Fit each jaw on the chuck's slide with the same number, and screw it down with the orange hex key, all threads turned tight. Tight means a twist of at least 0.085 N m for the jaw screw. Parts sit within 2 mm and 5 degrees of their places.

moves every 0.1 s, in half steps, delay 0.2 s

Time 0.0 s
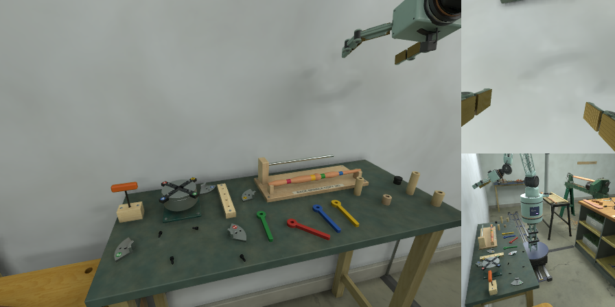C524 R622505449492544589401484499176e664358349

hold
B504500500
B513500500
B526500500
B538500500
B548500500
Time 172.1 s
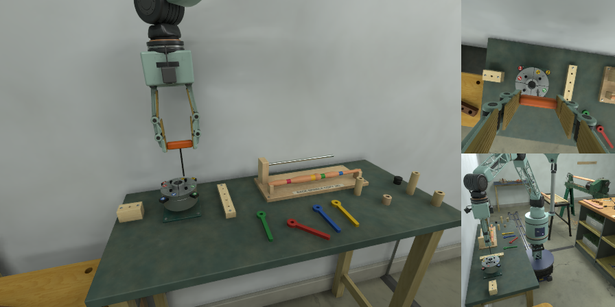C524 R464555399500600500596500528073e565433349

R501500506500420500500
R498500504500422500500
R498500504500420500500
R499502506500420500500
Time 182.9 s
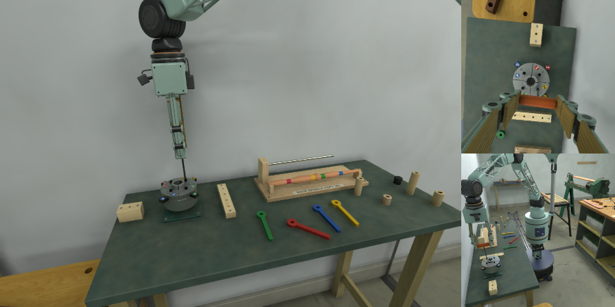C524 R463562406500600500477500597073e561438354

R498500500500418500500
R500500500500418500500
R500500500500418500500
R500500500500420500500
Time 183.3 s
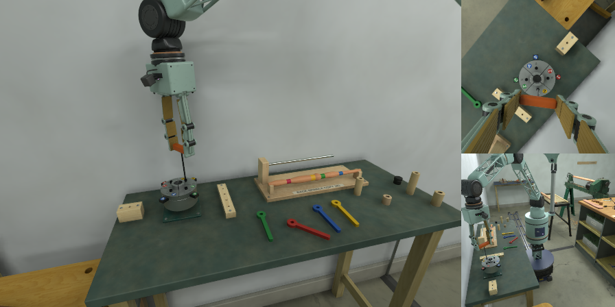C524 R462561407500600500424500565073e561438355

R500500500500418500500
R500500498500418500500
R500500498500422500500
R500502500500430500500
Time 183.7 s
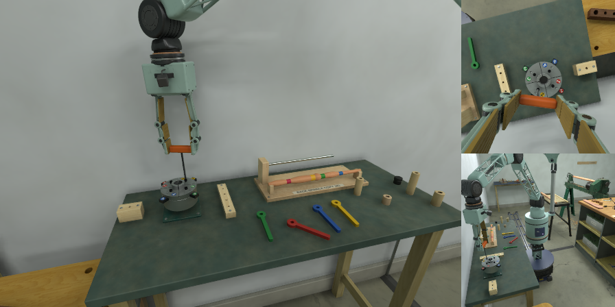C524 R462562407500600500400500509073e561438355

R500508500500452500500
R500510500500480500500
R500508500500508502500
R500504500500534500500
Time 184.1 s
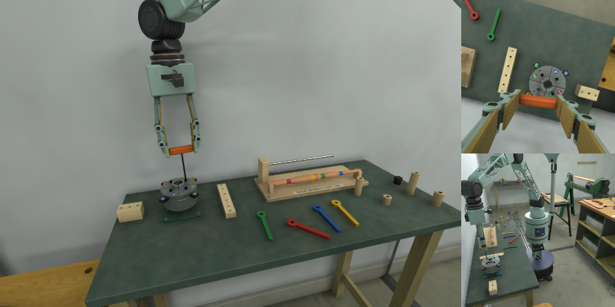C524 R462563406500600500406500466073e561439355

R500502500500556498500
R500502500500572498500
R500502502500580500500
R502502502500582500500
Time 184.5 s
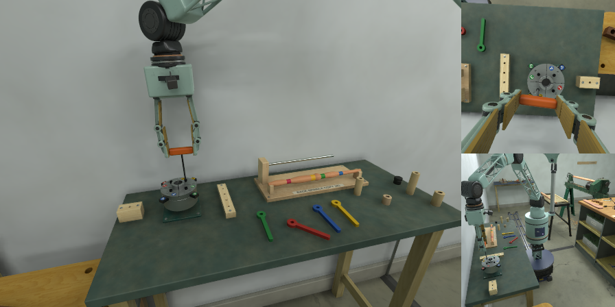C524 R462563406500600500400500496073e561439355

R500502500500582500500
R500502500500580500500
R500502500500580500500
R500502500500580500500
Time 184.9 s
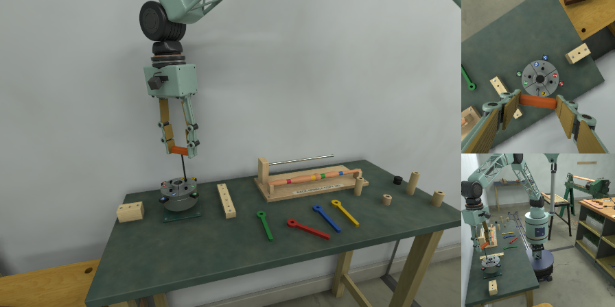C524 R463563407500600500416500554073e561439355

R500502500500582500500
R500502500500582500500
R500502500500582500500
R500502500500580500500
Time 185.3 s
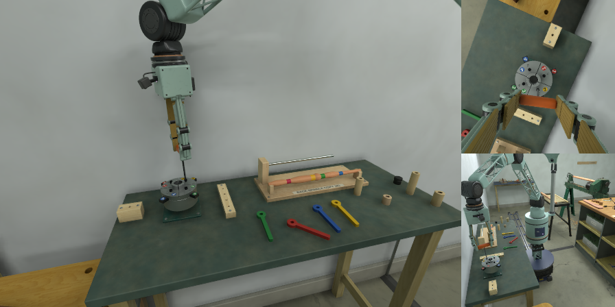C524 R463563406500600500462500593073e561438354

R502502500500580500500
R500502500498582500500
R500502500498582500500
R500502500500582500500
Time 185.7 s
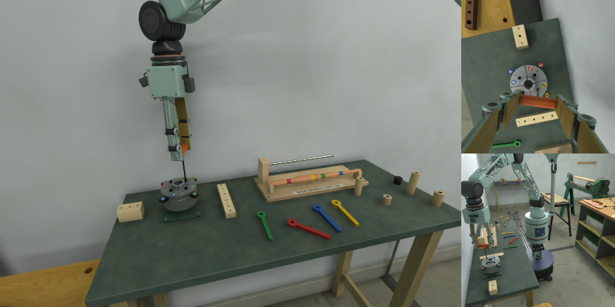C524 R463563406500600500522500597073e561438354

R500502498500580500500
R500502500500580500500
R500502500500582500500
R500502500500582500500
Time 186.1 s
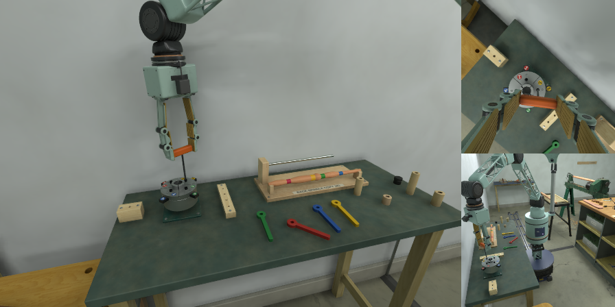C524 R463563406500600500574500567073e561438354

R500502500500580500500
R500502500500580500500
R500502500500582500500
R500502500500582500500
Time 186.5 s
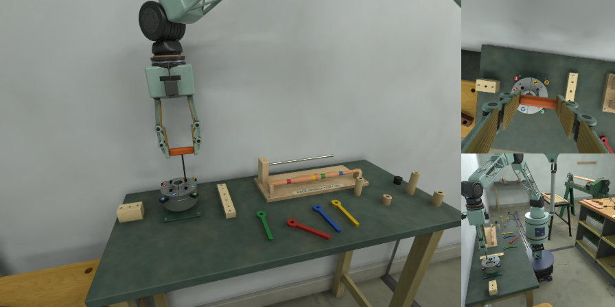C524 R463563406500600500599500512073e561438354

R500502500500580500500
R500502500500580500500
R500502500500582500500
R498502500500582500500
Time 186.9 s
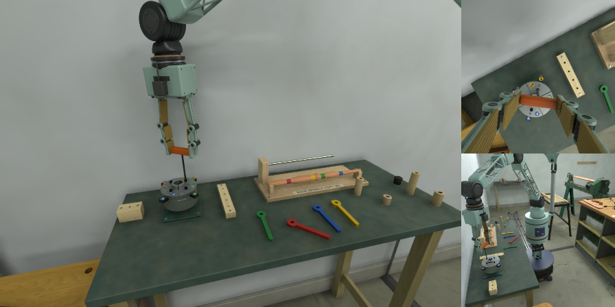C524 R463563406500600500588500453073e561438354

R500502500500582500500
R500502500500580500500
R500502500500580500500
R498502500500582500500
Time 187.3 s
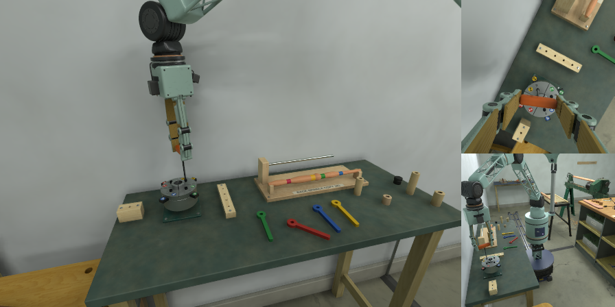C524 R463563406500600500544500410073e561438354

R498502500500578500500
R500502500500568500500
R500502500500552500500
R500502500500528500500
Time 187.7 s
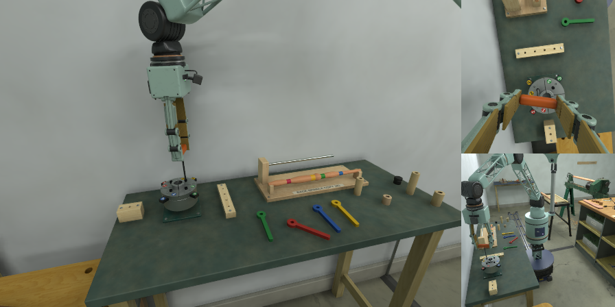C524 R462563406500600500487500401073e561439354

hold
hold
R500494500500488500500
R500486500500472500500
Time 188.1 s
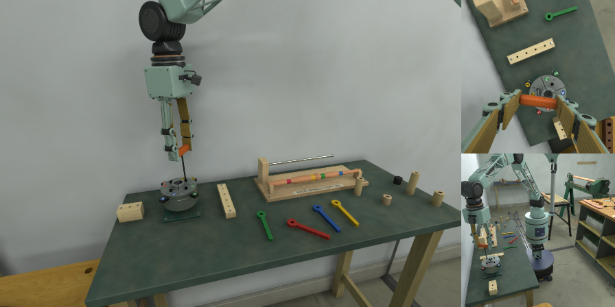C524 R462563406500600500469500405073e561438354

R500486500500448500500
R500496500500428500500
R500502500500420500500
R500502500500418500500
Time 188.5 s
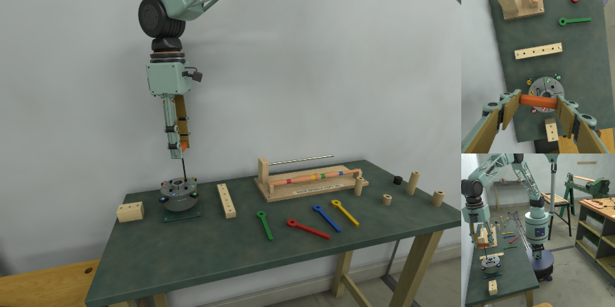C524 R462561406500600500497500400073e561438354

R500500500500418500500
R500500500500418500500
R502498500500418500500
R502498500500418500500
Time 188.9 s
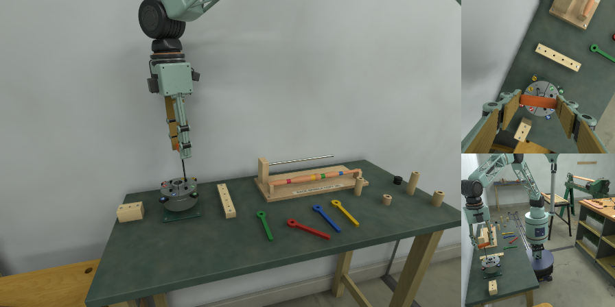C524 R463562406500600500555500417073e561438354

R500500500500420500500
R500500500500420500500
R500500502500418500500
R500498502500418500500
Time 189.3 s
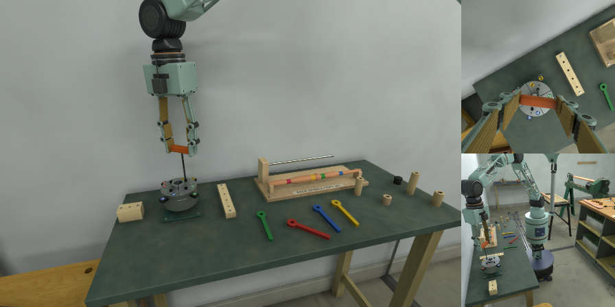C524 R463562406500600500593500464073e561438354

R500500500500418500500
R500500500500418500500
R500500500500418500500
R500500502500418500500
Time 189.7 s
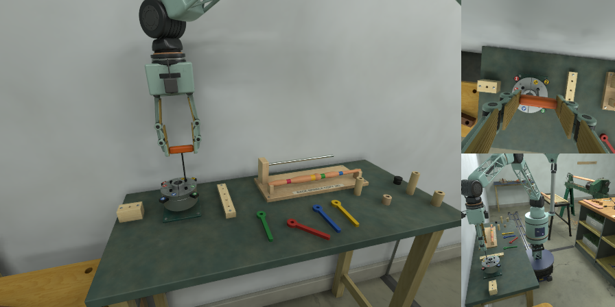C524 R463562406500600500597500525073e561438354

R500500502500418500500
R500500500500418500500
R500500500500418500500
R500498500502418500500
